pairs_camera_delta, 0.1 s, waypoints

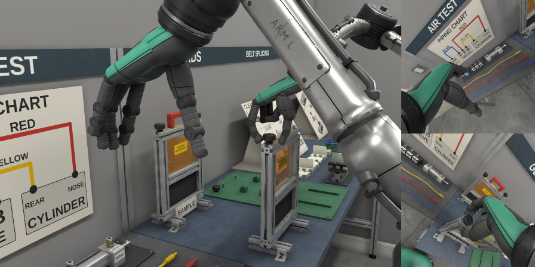R 150 8 824, 2 98 22, -89 -8 46, 36, tips 15 21 124, 23 72 125, 6 72 126, -10 41 66, -22 40 59. L -52 10 452, 3 98 21, 85 9 -51, 96, tips 15 12 123, 21 -106 124, 4 -106 125, -13 -107 122, -28 -104 102. Base. Camera 465, -2 -98 -21

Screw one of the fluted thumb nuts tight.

R: position x=+0 y=+0 z=+1 rotation rx=-1.0 ry=-38.2 rz=-8.6 grip=+1 thumb thumb_x=+0 thumb_y=+0 thumb_z=+0 index index_x=+0 index_y=+0 index_z=+0 middle middle_x=+0 middle_y=+2 middle_z=+0 ring ring_x=+0 ring_y=+0 ring_z=+0 little little_x=+1 little_y=-1 little_z=+1 | L: position x=+0 y=+0 z=+0 rotation rx=+0.0 ry=-0.1 rz=+0.1 | base forward=+0 left=+1 turn_left=+0.0
